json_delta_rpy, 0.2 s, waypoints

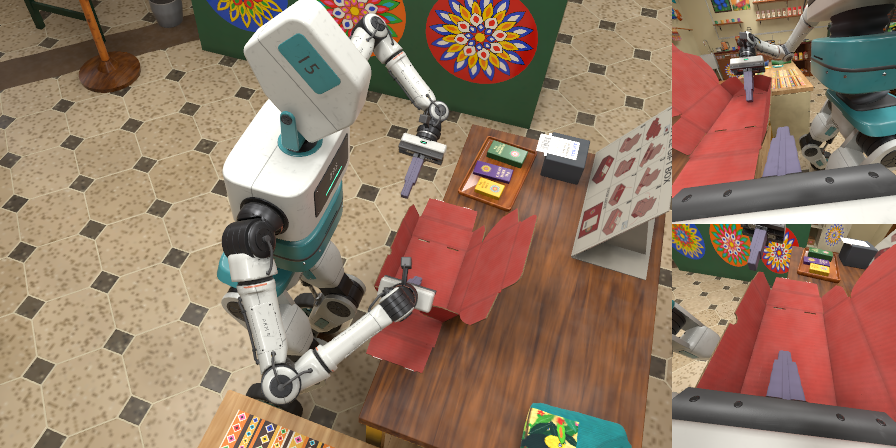R 380 -20 860, 1 73 -69, 100 -1 1, 0. L 267 229 896, -4 -92 -38, -100 2 4, 0. Base. Camera 544 -918 2233, -25 57 -78, 93 37 -2

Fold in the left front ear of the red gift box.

{"right": {"position": {"x": -1.2, "y": -2.5, "z": -13.7}, "rotation": {"roll": -1.6, "pitch": 0.8, "yaw": 0.0}}, "left": {"position": {"x": 0.7, "y": -41.7, "z": -25.7}, "rotation": {"roll": 5.3, "pitch": -1.5, "yaw": 0.4}}}
